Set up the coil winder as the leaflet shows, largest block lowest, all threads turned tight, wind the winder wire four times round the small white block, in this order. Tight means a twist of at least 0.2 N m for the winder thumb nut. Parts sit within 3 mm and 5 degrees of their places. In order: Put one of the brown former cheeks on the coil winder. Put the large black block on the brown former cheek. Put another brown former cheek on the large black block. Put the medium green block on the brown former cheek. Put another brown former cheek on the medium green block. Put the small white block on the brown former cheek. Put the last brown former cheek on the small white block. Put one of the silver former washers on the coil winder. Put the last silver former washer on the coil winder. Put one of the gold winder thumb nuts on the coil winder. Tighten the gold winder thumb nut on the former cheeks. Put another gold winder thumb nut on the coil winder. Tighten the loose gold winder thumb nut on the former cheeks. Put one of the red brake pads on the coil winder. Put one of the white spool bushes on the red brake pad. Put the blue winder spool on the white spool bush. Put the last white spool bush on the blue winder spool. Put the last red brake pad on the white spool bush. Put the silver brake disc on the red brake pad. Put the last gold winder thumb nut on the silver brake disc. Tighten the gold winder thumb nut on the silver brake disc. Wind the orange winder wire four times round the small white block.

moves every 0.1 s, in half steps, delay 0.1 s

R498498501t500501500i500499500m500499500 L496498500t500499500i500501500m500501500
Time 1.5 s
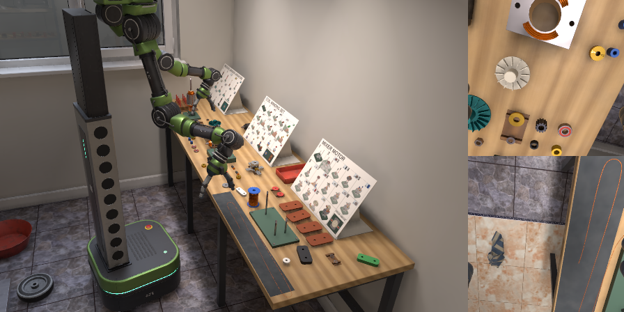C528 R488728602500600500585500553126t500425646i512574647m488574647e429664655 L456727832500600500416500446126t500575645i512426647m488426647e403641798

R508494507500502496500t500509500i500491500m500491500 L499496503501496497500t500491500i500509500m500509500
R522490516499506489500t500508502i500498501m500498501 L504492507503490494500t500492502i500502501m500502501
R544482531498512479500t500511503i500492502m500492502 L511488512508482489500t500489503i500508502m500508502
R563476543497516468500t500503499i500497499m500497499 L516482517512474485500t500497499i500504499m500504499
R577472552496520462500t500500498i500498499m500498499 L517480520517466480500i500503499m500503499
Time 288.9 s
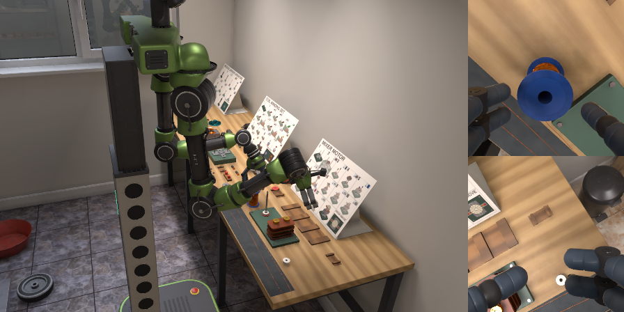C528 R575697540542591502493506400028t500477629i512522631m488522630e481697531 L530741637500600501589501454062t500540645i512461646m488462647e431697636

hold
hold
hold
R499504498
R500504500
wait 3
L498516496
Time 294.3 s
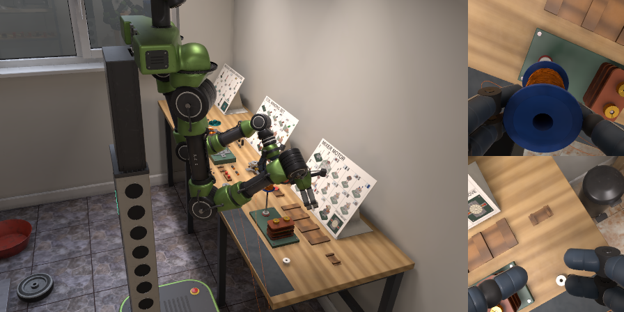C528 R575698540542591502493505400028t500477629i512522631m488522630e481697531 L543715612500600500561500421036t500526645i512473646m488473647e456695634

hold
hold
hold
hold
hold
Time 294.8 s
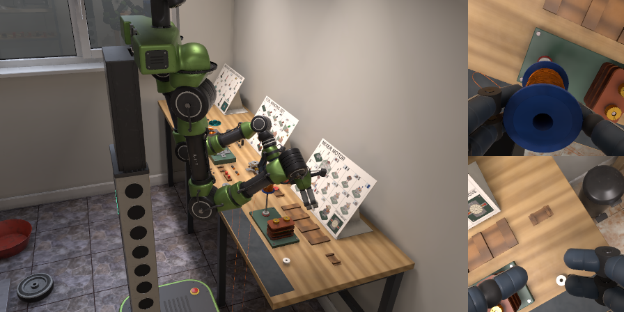C528 R575698540542591502493506400028t500477629i512522631m488522630e481697531 L543716612500600500561500420036t500526645i512473646m488473647e455695634

hold
hold
hold
L498502496501500502500
L498506496502500504500
L498512496
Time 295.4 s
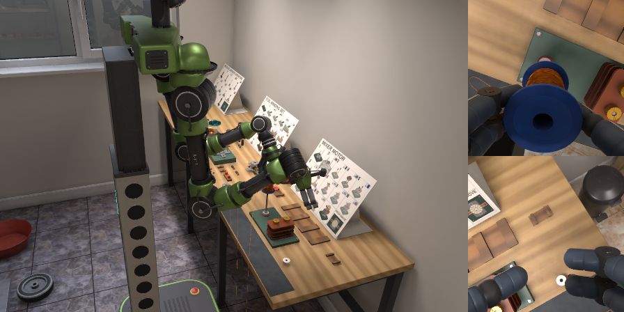C528 R575698540542591502493505400028t500477629i512522631m488522630e481697531 L543716612500600500561500420036t500526645i512473646m488473647e455695634

L499518498
L499532498
L499546498
L498562496
L498576496
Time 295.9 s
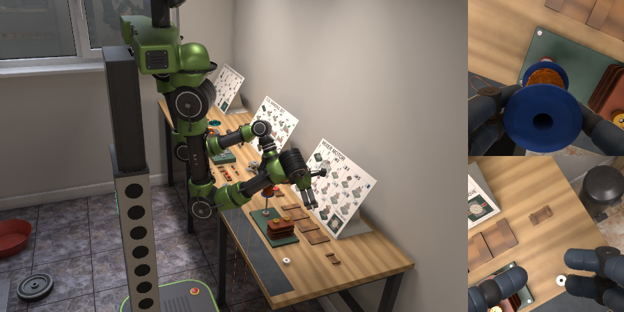C528 R575698540542591502493505400028t500477629i512522631m488522630e481697531 L543722612499600501561501420036t500526645i512473646m488473647e454696634

L498586496
L498586496
L499574498
L499556498
L499534498
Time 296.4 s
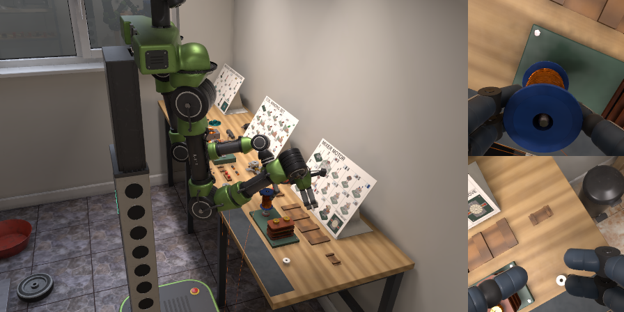C528 R575698540542591502493505400028t500477629i512522631m488522630e481697531 L543739612498600501561502420036t500526645i512473646m488473647e450696635

hold
hold
hold
hold
hold
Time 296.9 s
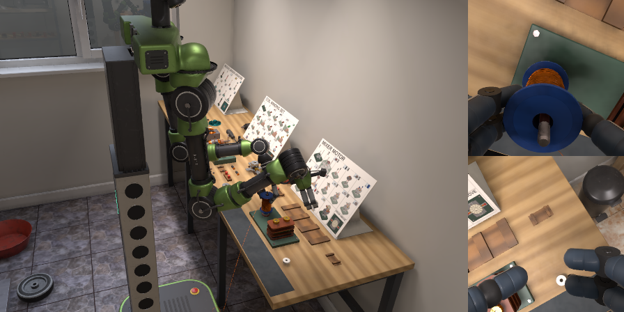C528 R575698540542591502493505400028t500477629i512522631m488522630e481697531 L543742612499600501561501420036t500526645i512473646m488473647e449696635

hold
hold
hold
hold
hold
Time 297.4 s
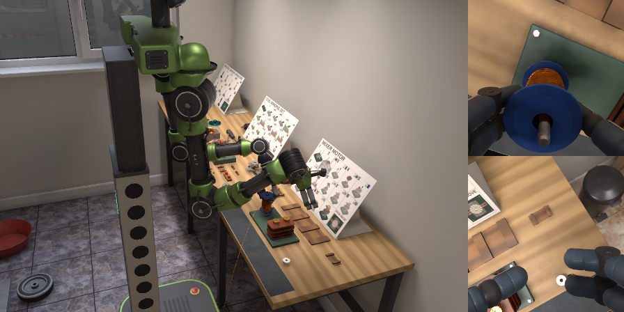C528 R575698540542591502493505400028t500477629i512522631m488522630e481697531 L543742612499600501561501420036t500526645i512473646m488473647e449696635

hold
hold
hold
hold
L499502494502500499500
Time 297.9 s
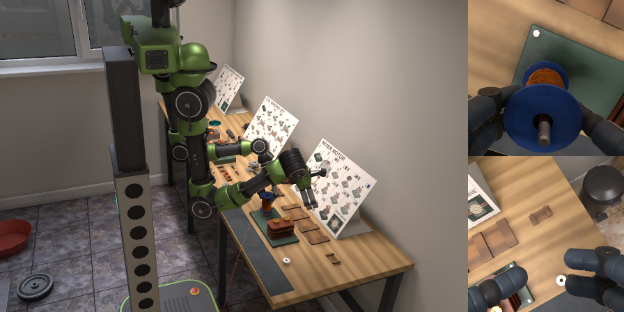C528 R575698540542591502493505400028t500477629i512522631m488522630e481697531 L543742612499600501561501420036t500526645i512473646m488473647e449696635

L499506494504500500500
L498510492t500487497i500513496m500514496
L499512494
L500512496
L499512498
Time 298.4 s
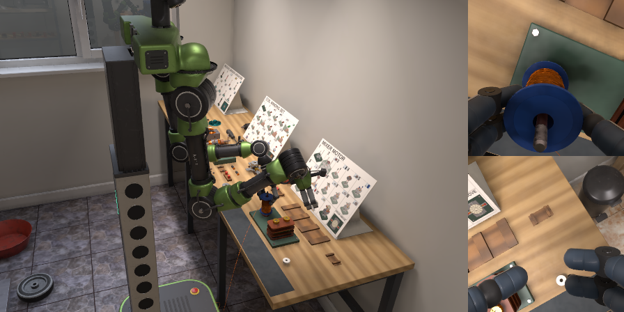C528 R575698540542591502493505400028t500477629i512522631m488522630e481697531 L543744612499600503561503421036t500527645i512473646m488474647e449696635

L499508498
hold
hold
hold
hold
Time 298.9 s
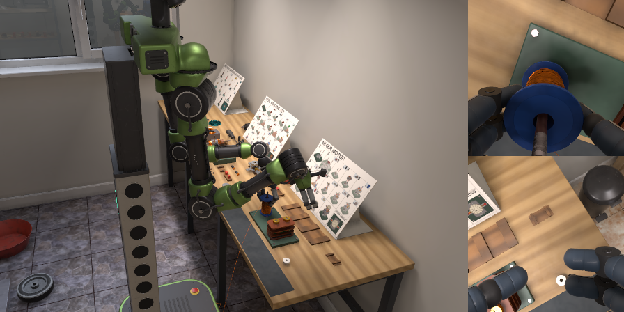C528 R575698540542591502493505400028t500477629i512522631m488522630e481697531 L543745612499600502561503421036t500527645i512473646m488474647e449696635

hold
L498500496
hold
hold
hold
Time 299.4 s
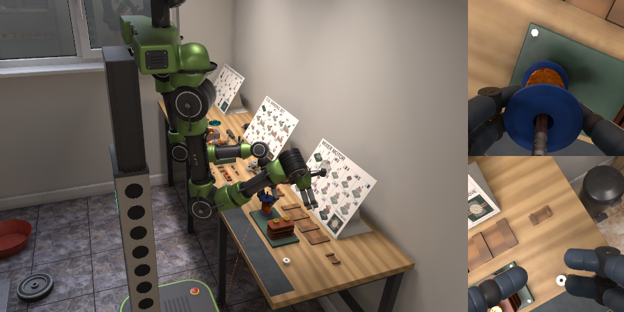C528 R575698540542591502493505400028t500477629i512522631m488522630e481697531 L543745612499600502561503421036t500527645i512473646m488474647e449696635

L499500498
L499504498t500491498i500508498m500509498
Lt500498500i500502500m500502500
Lt500501500i500499500m500499500
L498504496500500500500t500503500i500498500m500498500
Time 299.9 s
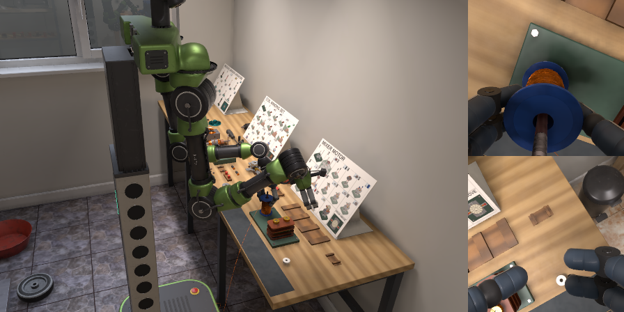C528 R575698540542591502493505400028t500477629i512522631m488522630e481697531 L543746612499600502561503421038t500527645i512472647m488473647e449696635

Lt500504500i500497500m500497500
Lt500505500i500495500m500494500
Lt500511500i500488500m500488500
L499500498t500510500i500490500
Li500493500m500493499
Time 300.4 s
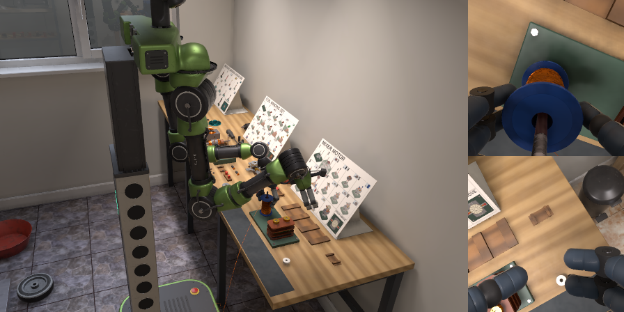C528 R575698540542591502493506400028t500477629i512522631m488522630e481697531 L543746612499600502561502420055t500536645i512464647m488464647e449696635

Li500498500
hold
hold
hold
hold
hold
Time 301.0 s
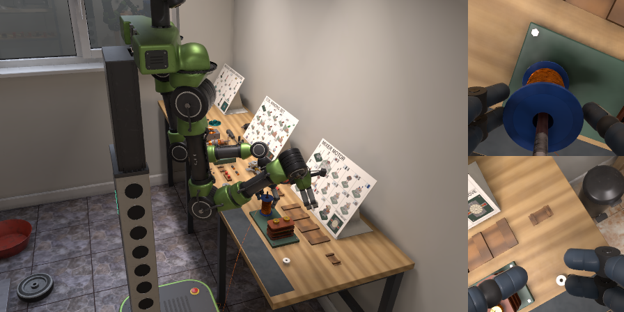C528 R575698540542591502493505400028t500477629i512522631m488522630e481697531 L543746612499600502561502421064t500541645i512460647m488460646e449696635

hold
hold
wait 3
R494514497501502506500t500499500m500501500 L499480498
R486530496502504512500 L499456498
R475564495502506521500 L499424498
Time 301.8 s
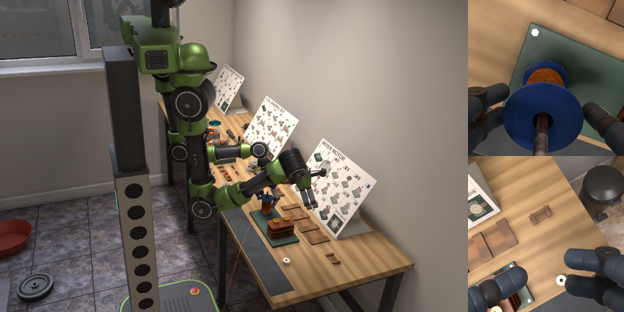C528 R575698540542591502492506400028t500477629i512522631m488522630e481697531 L543745612499600502561502420064t500541645i512460647m488460646e449696635

R467596493502508526500 L497402504501500497500
R461622494503508528500 L488402533503498494500
R458634493503508528500 L477414568507496487500
R458638493504506525500 L467432596509494486500
R461640494503506523500 L462442613509494486500
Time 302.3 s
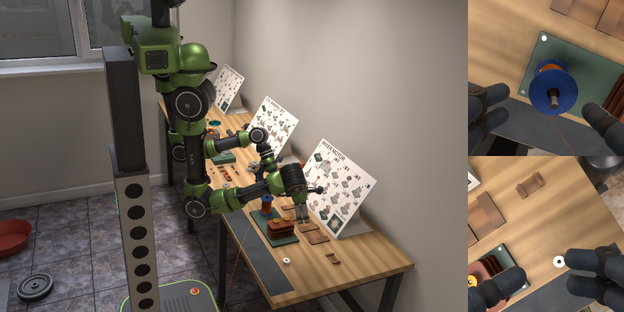C528 R569716540526597502487506401029t500476629i512522631m488523630e474697532 L542728617502600503561501421064t500541645i512460647m488460646e448697635

R461642494503506523500 L460448618509496486500
R465642494505508522500 L461452620510496488500
R467638493504506520500 L461454620510496488500
R472628494504506520500 L461454620510496488500
R479604495502504517500 L461454620508496489500
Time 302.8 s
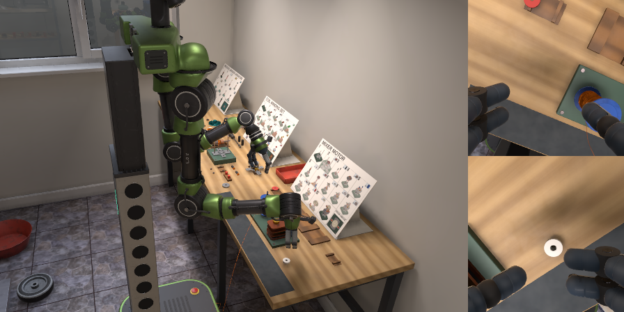C528 R561744539510599504481506402029t500476629i512522631m488523630e469697534 L535717641512599509564499423064t500541645i512460647m488460646e440697637

R486578496502504512500 L459456621508496489500
R494548497 L460456622508496489500
L460458622510496488500
L460458622510494488500
L460460622510494488500
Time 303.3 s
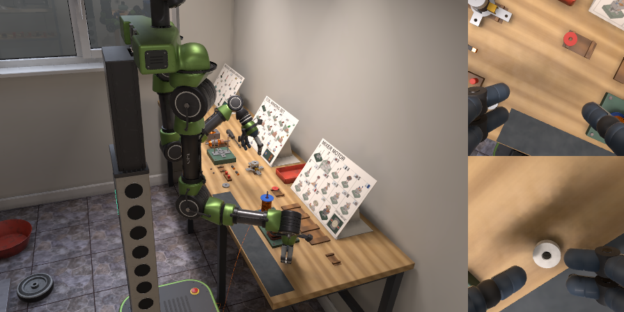C528 R558759539502600506478506403029t500476629i512522631m488523630e470697533 L527707666520597513566497425064t500541645i512460647m488460646e438697638

L460460622510494488500
L462464622510496488500
L462468617511496487500
L465474606511496487500
L470484586510494488500
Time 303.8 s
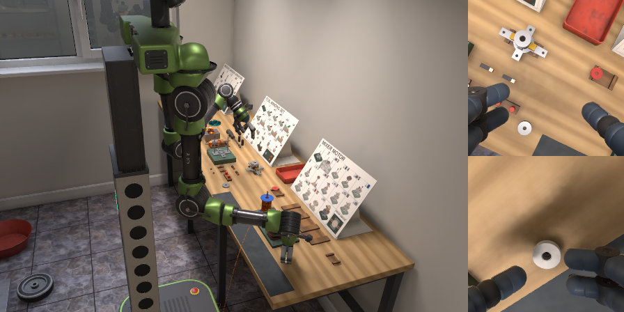C528 R558760539502600506478506403029t500476629i512522631m488523630e470697533 L520700691529594520568495427064t500541645i512460647m488460646e441697642

L478492561509496491500
L486498534506496495500
hold
hold
hold
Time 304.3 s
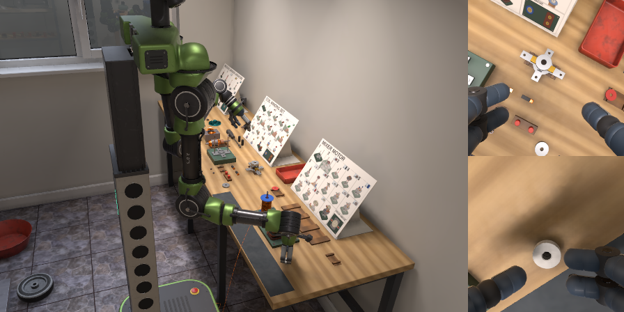C528 R558759539502600505478506403029t500476629i512522631m488523630e470697533 L516697704534591525569494428064t500541645i512460647m488460646e442697645

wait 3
L500500496
hold
hold
R501518497
R501530497
R501538497
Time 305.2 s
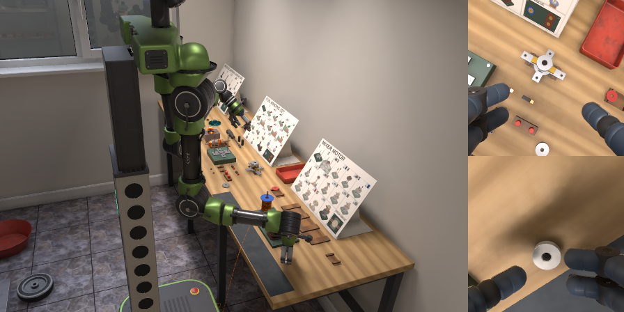C528 R558761539502600505478506403029t500476629i512522631m488523630e470697533 L516697704534591525570494428064t500541645i512460647m488460646e442697645

R499534498
R498524496
hold
L500500496
Rt500504500i500495499m500496500
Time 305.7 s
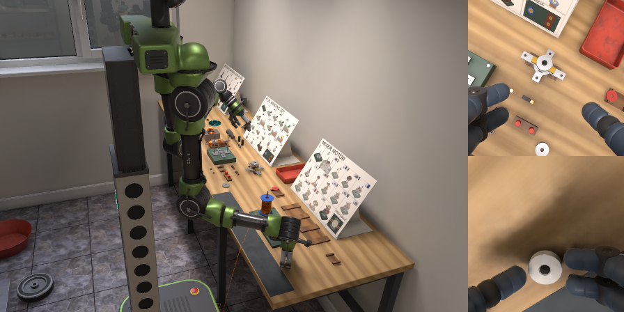C528 R558765539502600505478506403029t500476629i512522631m488523630e471697533 L516697704534591525570494428064t500541645i512460647m488460646e442697645

Rt500505500m500495500
Rt500505500i500495500
Rt500505500i500495500m500495500
Rt500505500i500495500m500495500
Rt500502500i500498500m500495500
Rt500499500i500501500m500498500
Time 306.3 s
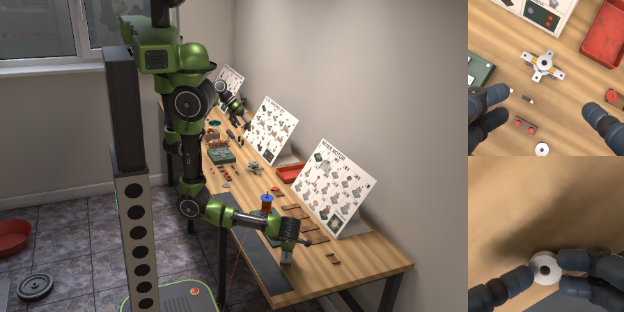C528 R558765539502600505478506403016t500483629i512516631m488516630e471697533 L516697704534591525570494428064t500541645i512460647m488460646e442697645

Rt500502498i500498499m500499499
Rt500504498m500498499
Rt500503499m500499499
hold
hold
